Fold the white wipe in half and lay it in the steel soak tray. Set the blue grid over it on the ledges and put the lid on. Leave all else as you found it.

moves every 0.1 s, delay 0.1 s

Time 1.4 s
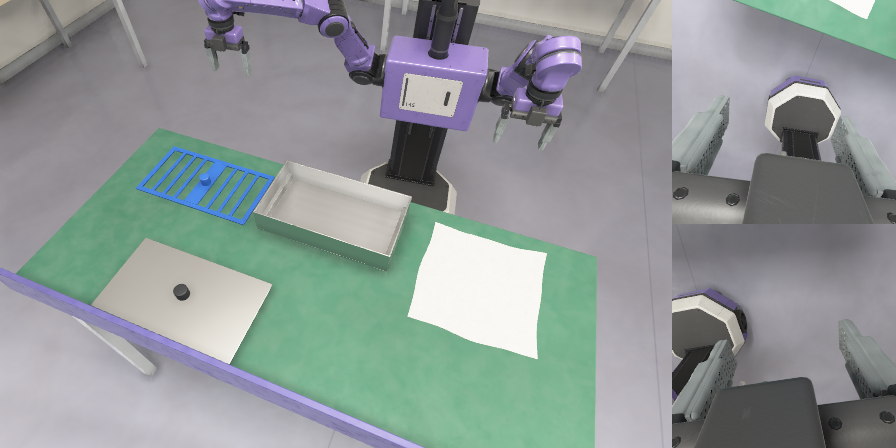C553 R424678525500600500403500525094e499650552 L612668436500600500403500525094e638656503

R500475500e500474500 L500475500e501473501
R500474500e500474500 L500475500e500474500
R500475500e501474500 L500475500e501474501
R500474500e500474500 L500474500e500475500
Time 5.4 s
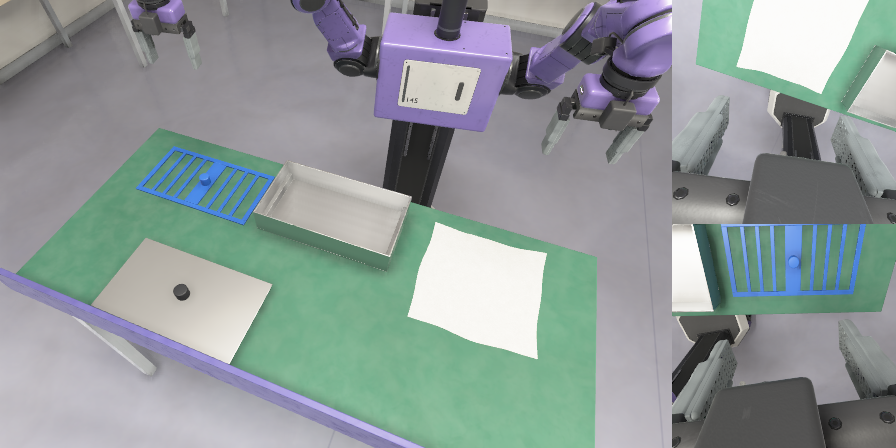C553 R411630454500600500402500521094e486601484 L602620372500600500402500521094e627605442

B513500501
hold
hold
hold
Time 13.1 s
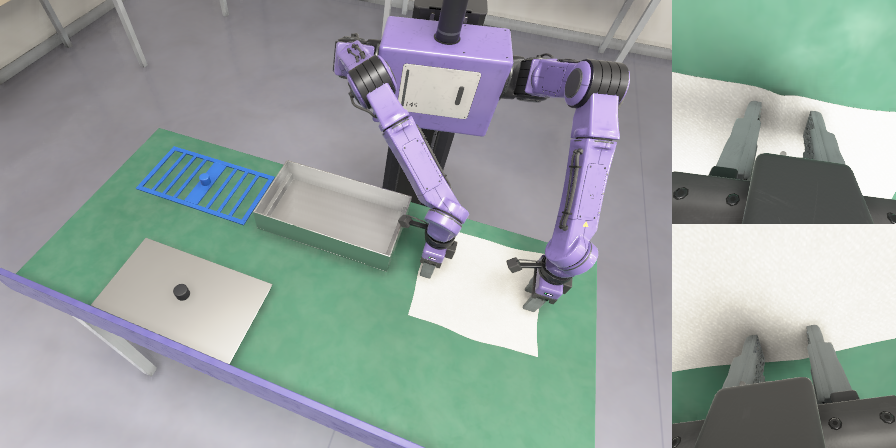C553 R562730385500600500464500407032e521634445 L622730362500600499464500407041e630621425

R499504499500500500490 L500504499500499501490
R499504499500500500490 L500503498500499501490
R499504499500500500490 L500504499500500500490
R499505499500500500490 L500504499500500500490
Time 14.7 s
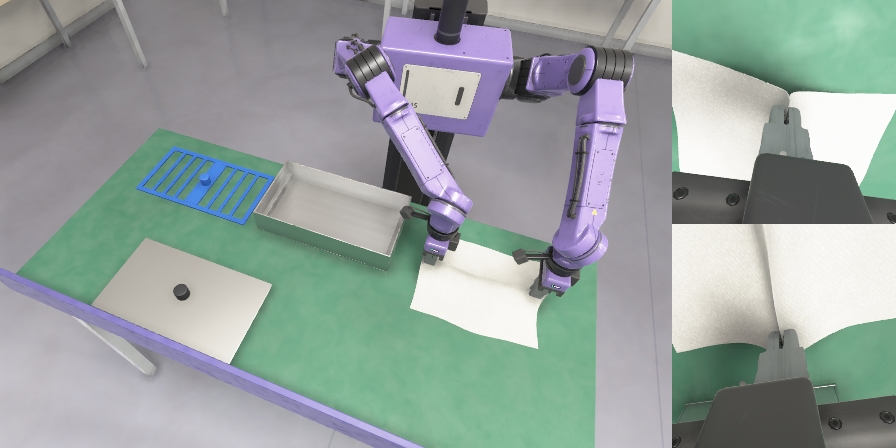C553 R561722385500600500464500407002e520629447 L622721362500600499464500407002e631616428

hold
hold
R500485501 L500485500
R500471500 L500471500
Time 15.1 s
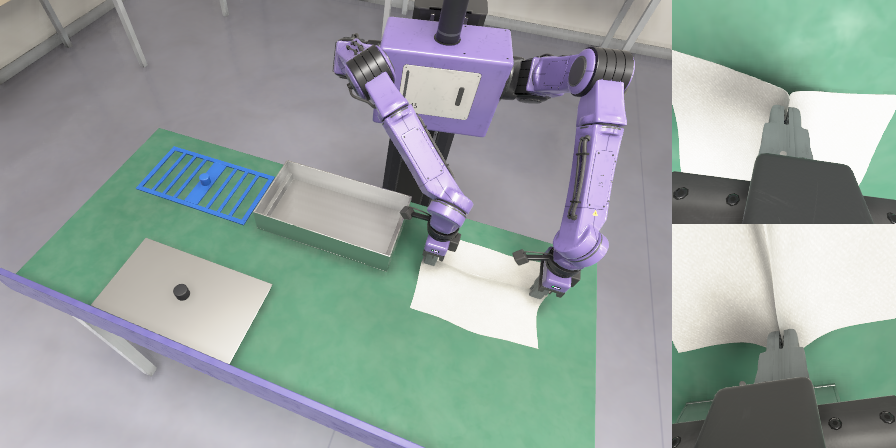C553 R562721384500600500464500407002e520628447 L622721362500600500464500407002e631616429

R500456500 L500457500
R500451501 L500451501
R499448501 L500447501
R500447500 L500447500
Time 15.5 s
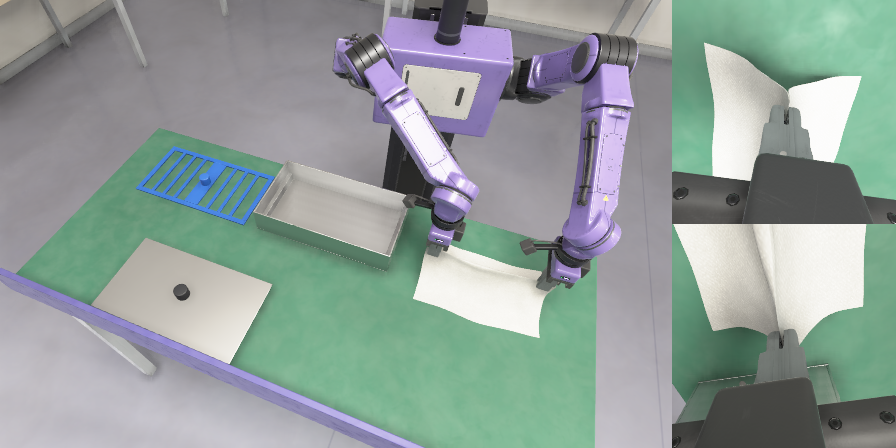C553 R562706384500600500464500407002e519621451 L622707361500600500464500407002e632609435

R499447500 L500447500e506485517
R499448501 L499447500
R495448504 L495448504
R489451508 L489450507
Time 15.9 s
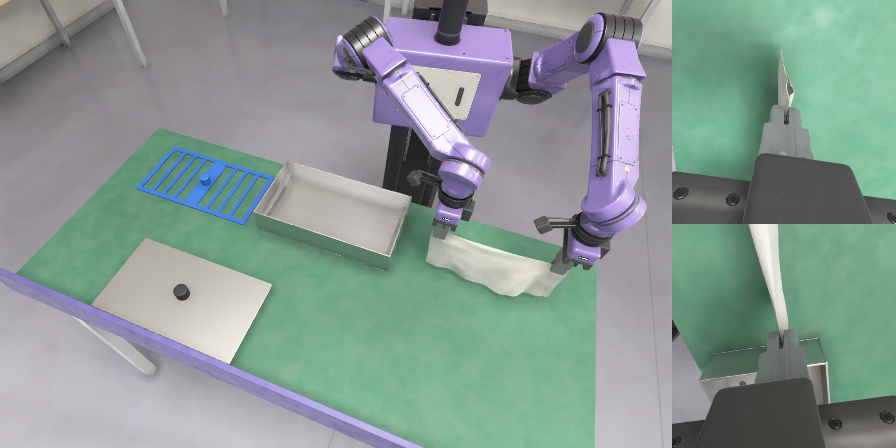C553 R561688385500600500464500407002e518615455 L622688361500600500465500407002e633604441

R479457514e480479517 L479457514
R469466521e471477522 L469465521
R458478528e462475527 L459478528
R451488533e458476532 L452488532
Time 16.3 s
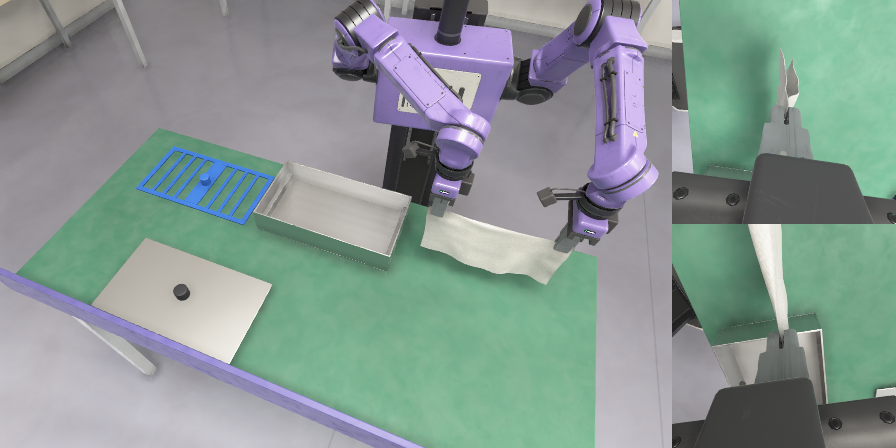C553 R554673390500600500464500407002e509606463 L614673367500600500464500407002e630598448

R448495536e455480535 L448495535
R447499536e455484536 L447499536
R447501537e456489537 L447500536
R447501537e457492539 L447501536
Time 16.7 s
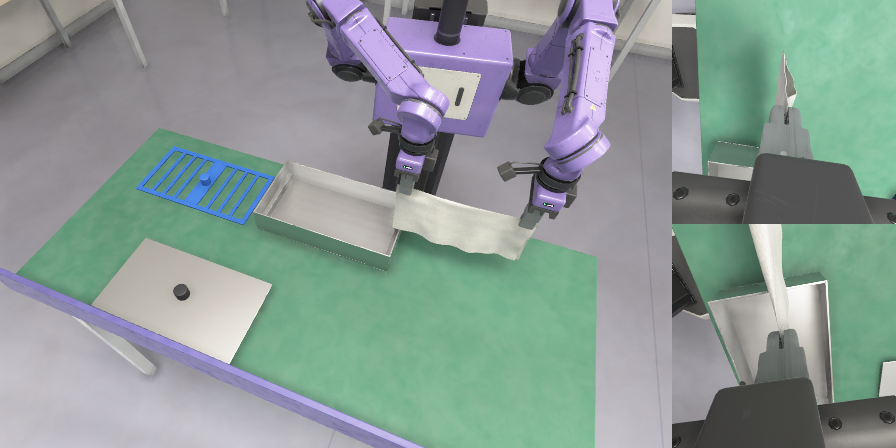C553 R536671402501600499464500407002e493600476 L596671379500600500464500407002e622595457

R447501537e458497540 L447501536
R447501537e458502540 L447501536e485497517
R447501537e450513538 L447501536e495498509
R447501536e442525536 L447501536e503499500
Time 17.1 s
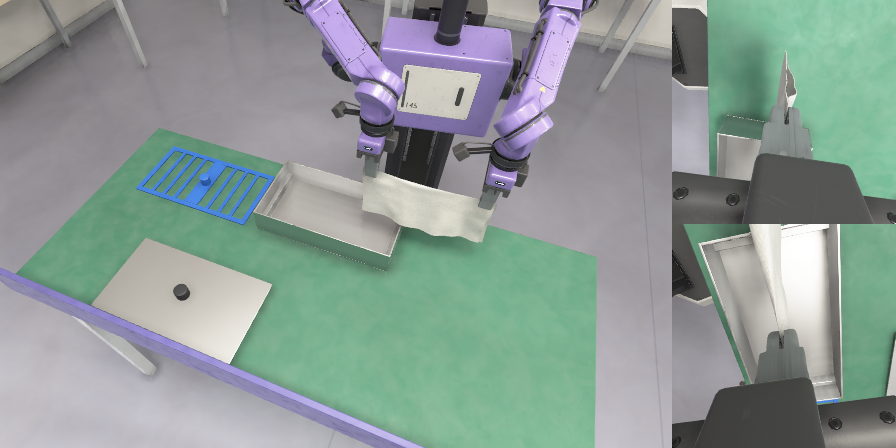C553 R517671416501600499464500407002e477601491 L577671392501600500464500407002e616593464

R447501536e438538535 L447500536500501501500e502501497
R446501536e440547534 L446500536e497502496
R446501536e445555534 L446500536e492504494
R446501536e452561533 L446500536e487505495
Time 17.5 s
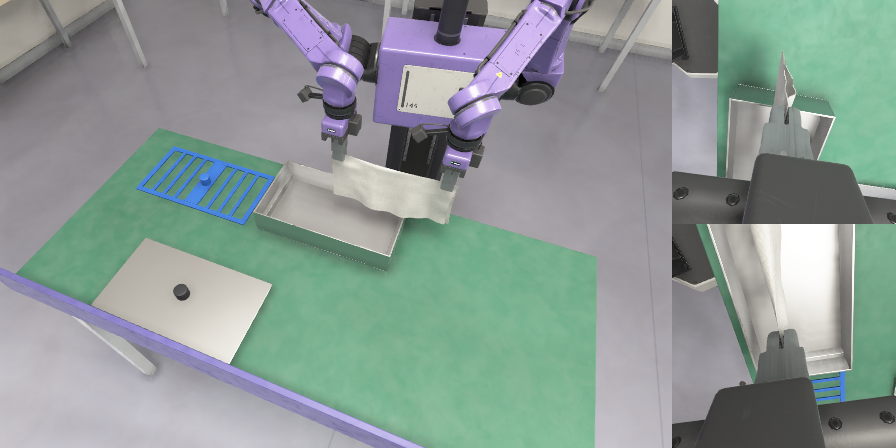C553 R499671429501600499464500407002e455616504 L559671405500600500464500407002e615594463

R449501535e460565531 L448501535e484507494
R452502532e469564527 L452501532e482508495
R460501527e480554521 L460501527e482507497
R469501520e488542515 L469500521e484506500
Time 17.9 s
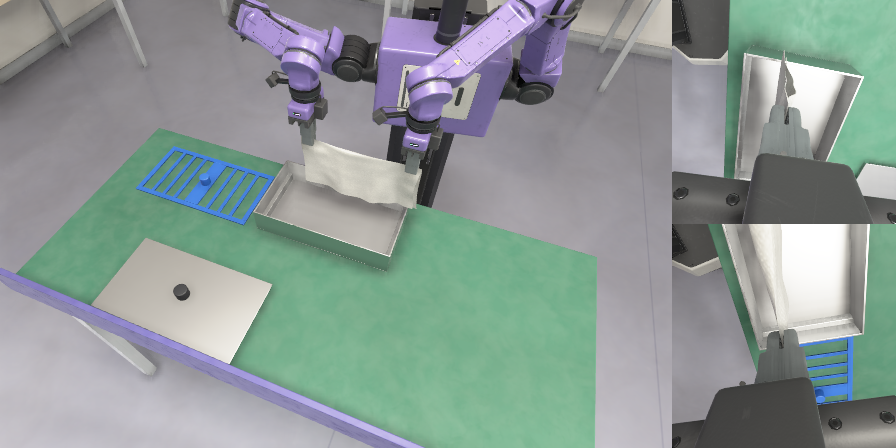C553 R481671441501600499464500407002e443639515 L541671418500600499464500407002e609596462

R479501514 L478500515e488505499
R486501510 L486500510e493504497
R492501506 L493500505
hold
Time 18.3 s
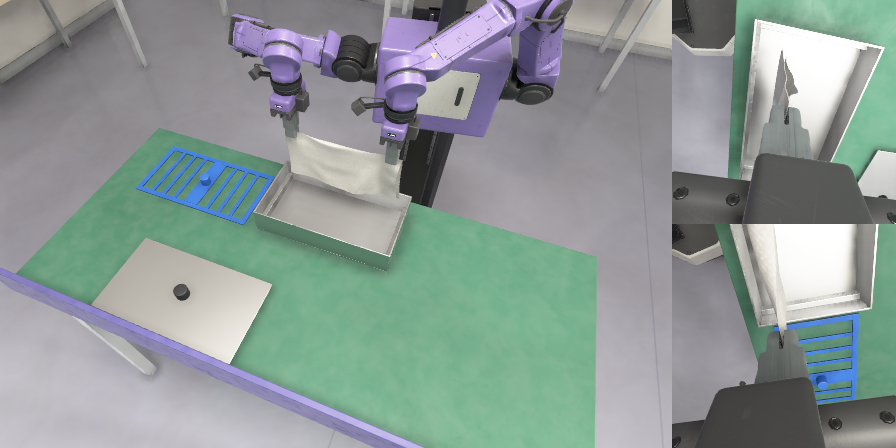C553 R474671446501600500464500407002e441647518 L534671423500600500464500407002e606598462

hold
L500500500
hold
hold
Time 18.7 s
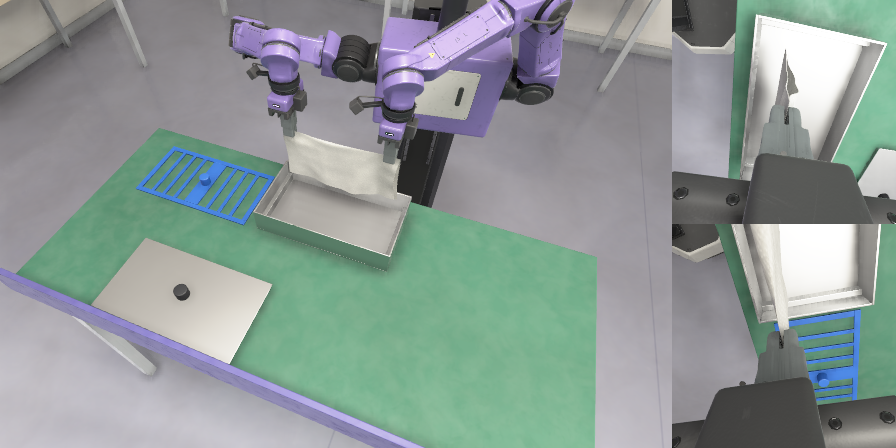C553 R473671447500600500464500407002e441647518 L533671423500600500464500407002e606598462

hold
hold
hold
hold
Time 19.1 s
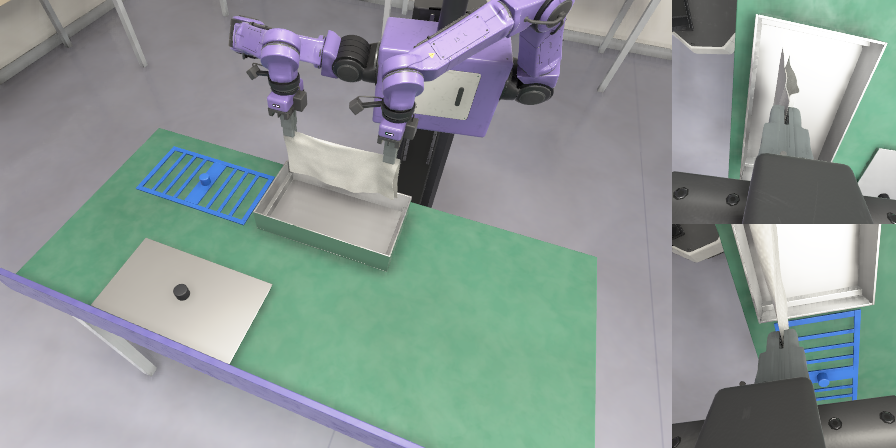C553 R473671447500600500464500407002e441647518 L533671423500600500464500407002e606598462

hold
hold
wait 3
R501512501 L501513501
R501525502 L501527502
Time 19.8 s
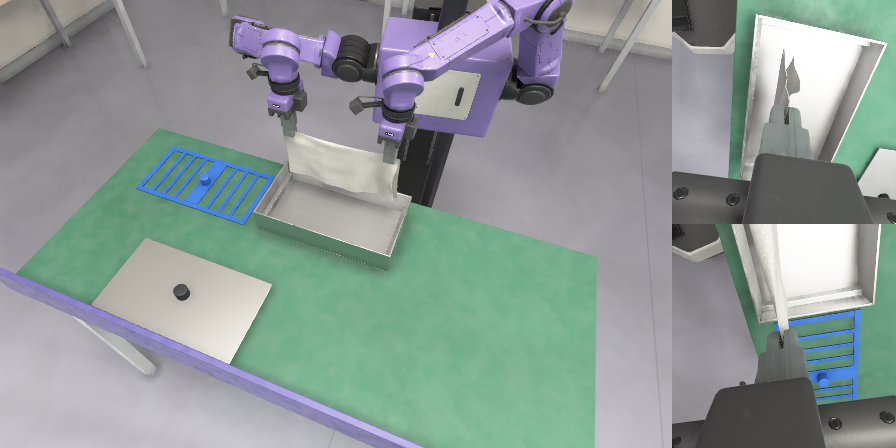C553 R473672447500600500464500407002e441648518 L533672423500600500464500407002e606598462

R502536506 L503537505e497504494
R504537510500501500500 L504538509e501504489
R507535516e500534514 L506536515e503502492
R508532517e501530516 L507533518
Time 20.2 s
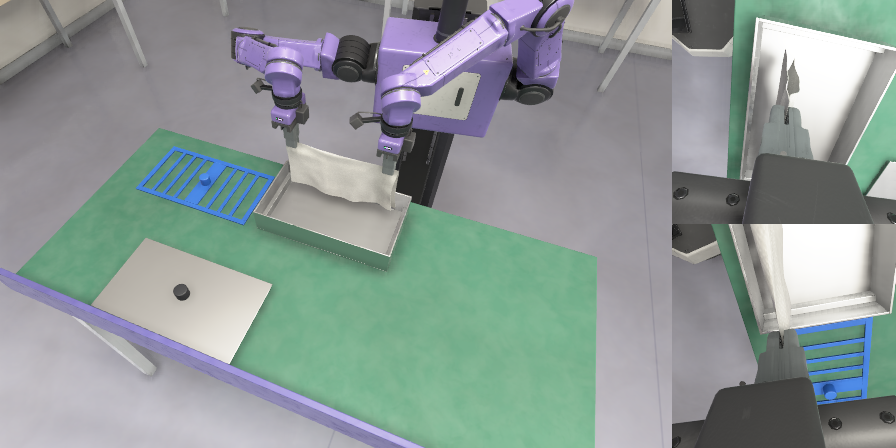C553 R475685450500600500463500407002e441659521 L534685426500600500464500407002e605599459

R503531509 L504531508
R498530495 L498530495500501500500
R493529482 L493529482e490518477
R490527474 L491527474e493524467
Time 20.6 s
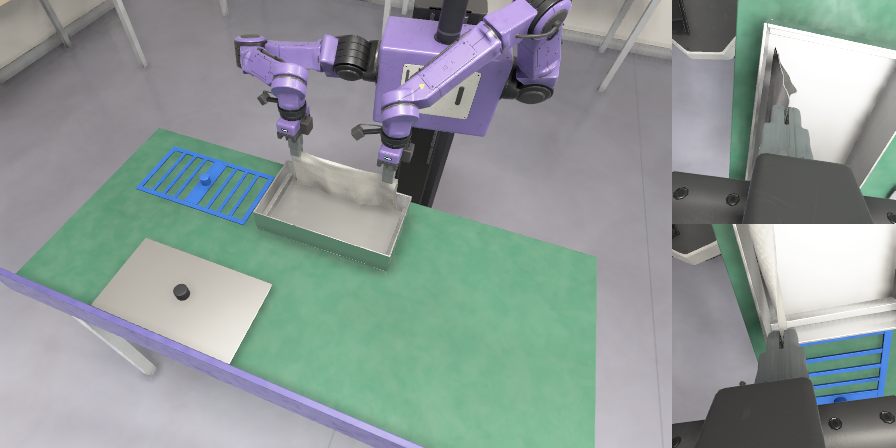C553 R475696450500600501463501407002e441663523 L534696426500600500463500407002e602602456

R490526472 L490526472e495526465
R490525472 L491525472e494527468
R490525473 L491526474e492528472
R489526473 L490526474e491528475
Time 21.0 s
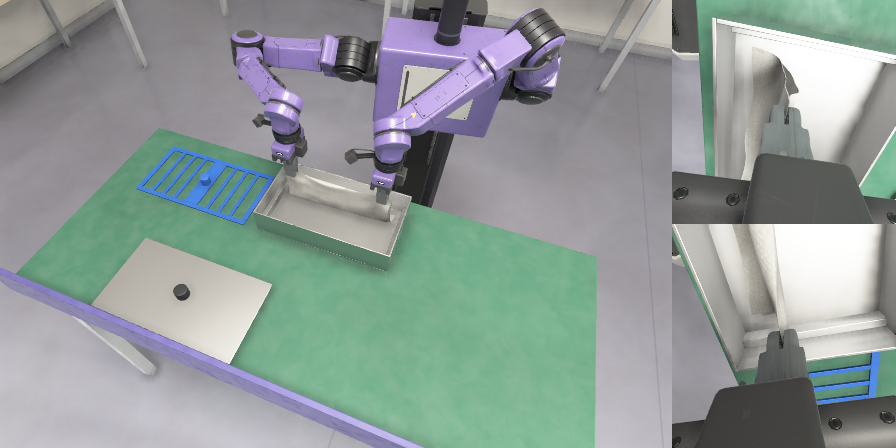C553 R471705440500600501463501407002e440657518 L531705417500600501463501407002e600612444

R489527473 L490527473e489528480
R490527473 L490527472e487529483
R490527473 L491527473
R490526473 L490527474
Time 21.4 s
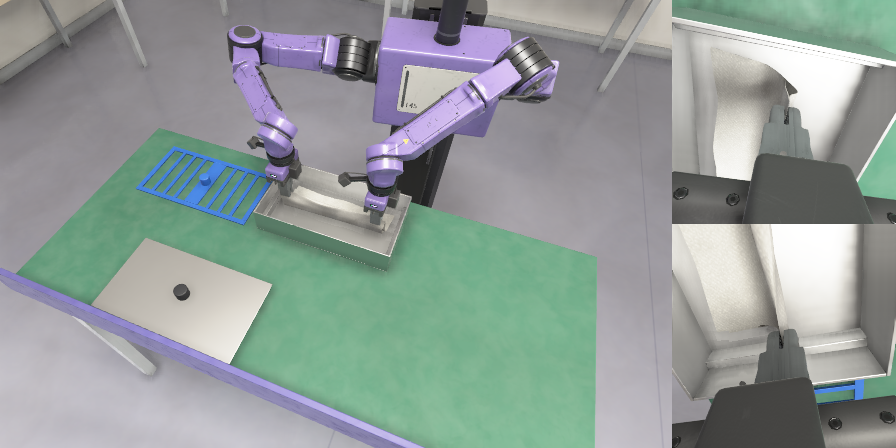C553 R467715431500600501463501407002e441650510 L527715407500600501463501407002e595622437

R490526474 L490526474e488533487
R491525475 L491526475e492536484
R492521478 L492521478e495532487
R494515483 L495516484
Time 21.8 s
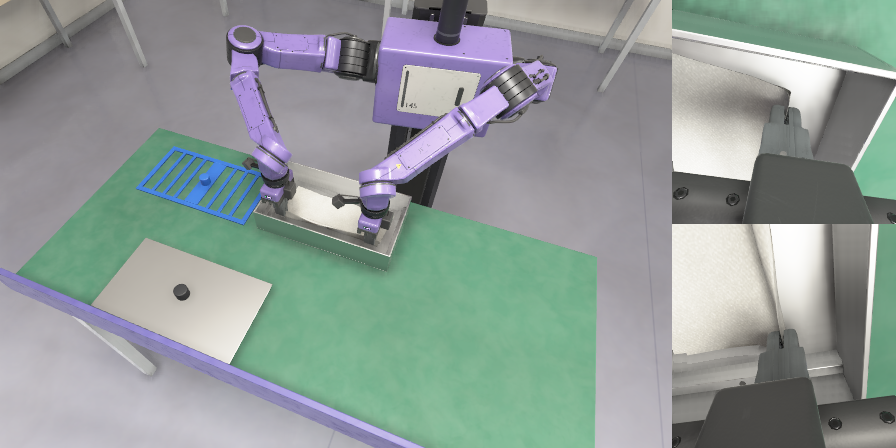C553 R464724423500600501463501407002e442647500 L524724399500600501463501407002e592634432

R497508490 L497509490
hold
hold
hold
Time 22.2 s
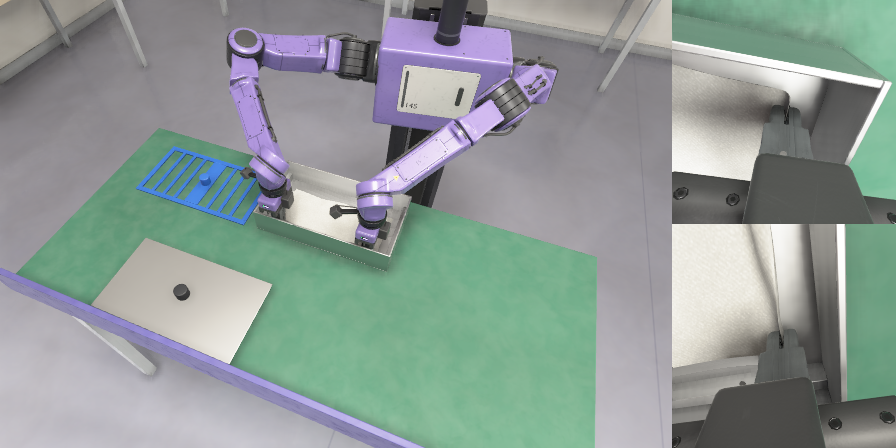C553 R463726420500600500463500407002e443647498 L523727396500600500463500407002e591638431

R500500500500500500520 L500499500500500500520
hold
hold
hold
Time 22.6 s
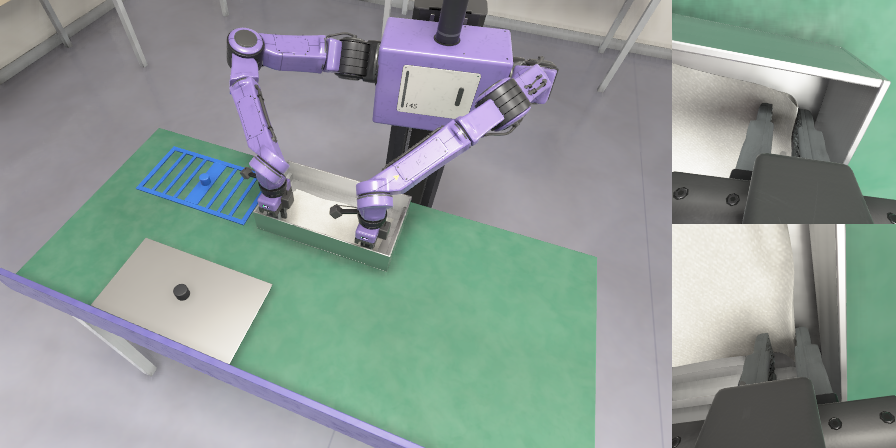C553 R463726420500600500463500407022e443647498 L523726396500600500463500407022e591638432

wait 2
R500486500 L501486500
R500471500 L501472500
R501458500 L500458500
R501454501 L501454501
